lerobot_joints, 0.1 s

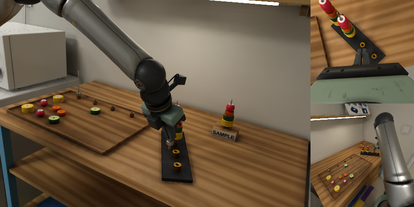R joints 38 45 -32 88 65 49 90, 447 -523 100, 49 -11 -87, -21 -98 0, 3. Torso joints 534. Base. Camera -179 -795 454, 82 44 -36, 49 -86 8
{"j1.pos": 37.8, "j2.pos": 44.9, "j3.pos": -32.3, "j4.pos": 87.9, "j5.pos": 65.0, "j6.pos": 48.6, "j7.pos": 89.9, "grip.pos": 3, "t1.pos": 534.1, "forward.pos": 0.0, "left.pos": 0.0, "turn_left.pos": 0.0}

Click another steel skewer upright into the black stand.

{"j1.pos": 37.9, "j2.pos": 45.0, "j3.pos": -32.2, "j4.pos": 88.2, "j5.pos": 65.3, "j6.pos": 48.4, "j7.pos": 89.5, "grip.pos": 0, "t1.pos": 534.1, "forward.pos": 0.1, "left.pos": -0.2, "turn_left.pos": 0.0}
